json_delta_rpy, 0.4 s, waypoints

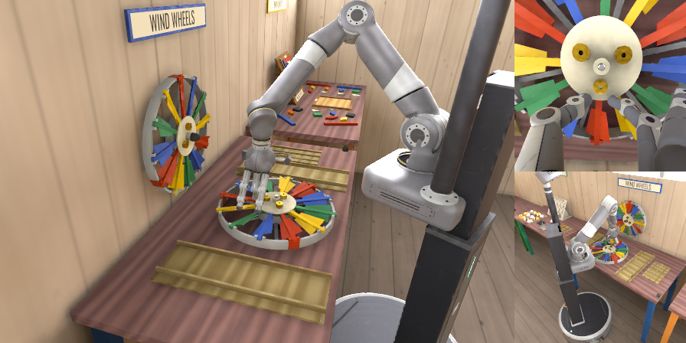R 460 283 883, 0 0 -100, -48 88 0, 27, tips 0 -27 176, 30 124 158, 0 24 178, -30 125 157. Base. Camera -292 1059 1520, 63 -63 -46, -70 -71 2

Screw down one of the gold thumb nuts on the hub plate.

{"arm": {"position": {"x": -2.5, "y": -1.0, "z": -0.2}, "rotation": {"roll": 0.0, "pitch": 0.0, "yaw": 5.5}, "grip": 0.21, "thumb": {"thumb_x": 0.0, "thumb_y": -2.0, "thumb_z": 0.0}, "index": {"index_x": 0.0, "index_y": 1.5, "index_z": -0.8}, "middle": {"middle_x": 0.0, "middle_y": 3.8, "middle_z": 0.0}, "ring": {"ring_x": 0.0, "ring_y": 0.0, "ring_z": -0.1}}}
